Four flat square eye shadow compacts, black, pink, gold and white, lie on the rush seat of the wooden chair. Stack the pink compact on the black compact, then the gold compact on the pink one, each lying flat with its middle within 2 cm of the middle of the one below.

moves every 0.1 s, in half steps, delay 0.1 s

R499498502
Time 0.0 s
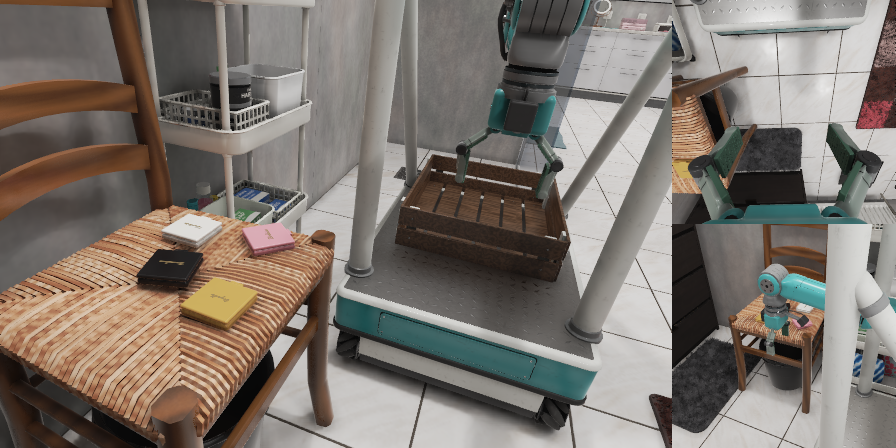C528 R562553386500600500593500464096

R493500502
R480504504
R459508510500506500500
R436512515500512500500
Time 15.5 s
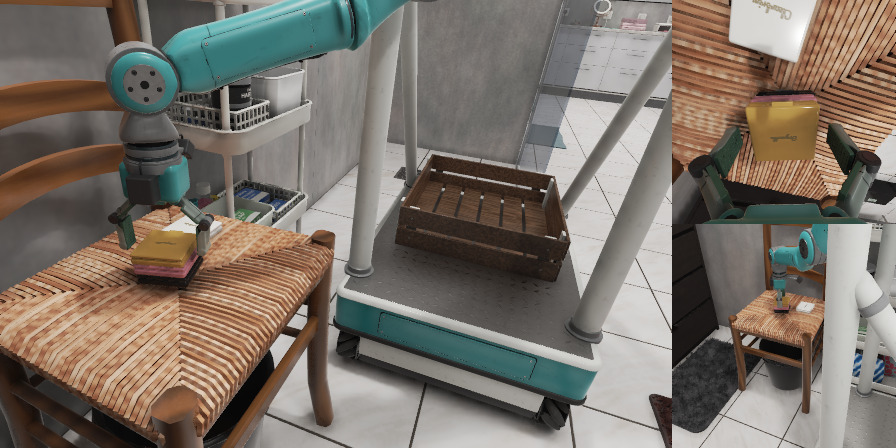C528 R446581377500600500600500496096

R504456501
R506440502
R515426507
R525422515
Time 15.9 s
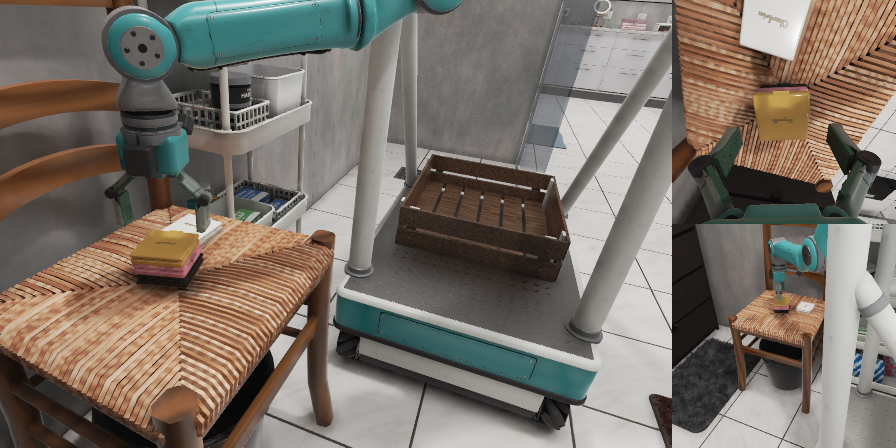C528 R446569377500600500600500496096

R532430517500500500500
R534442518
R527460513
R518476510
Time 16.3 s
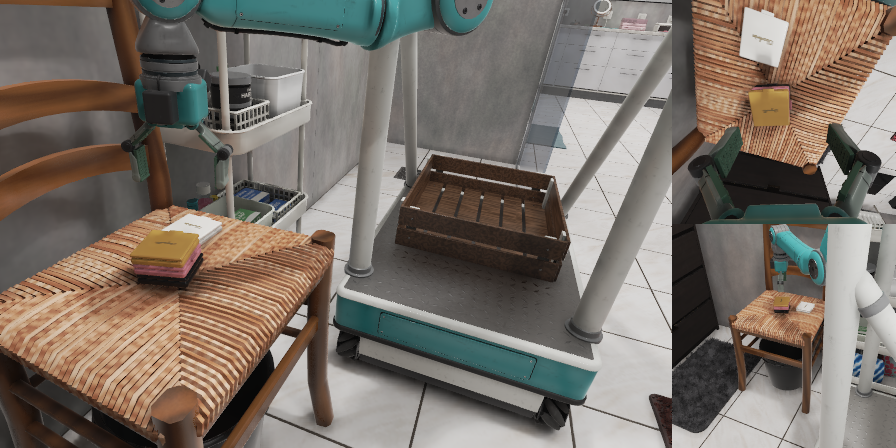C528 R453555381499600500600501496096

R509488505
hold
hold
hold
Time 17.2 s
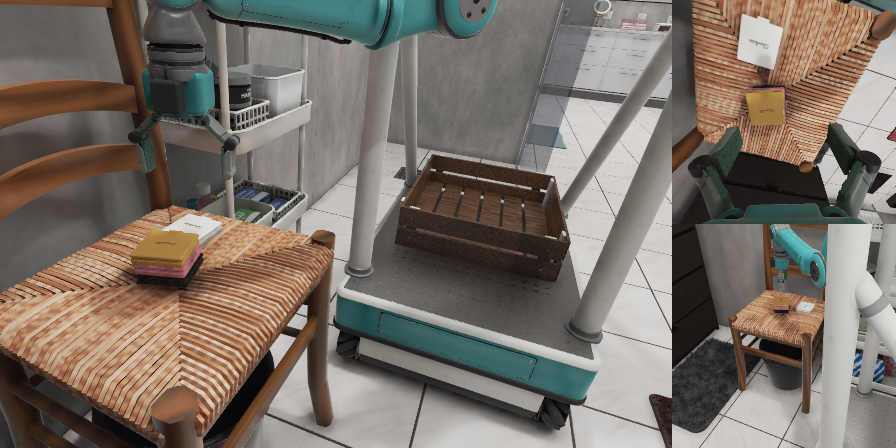C528 R455553381500600500600500496096

done
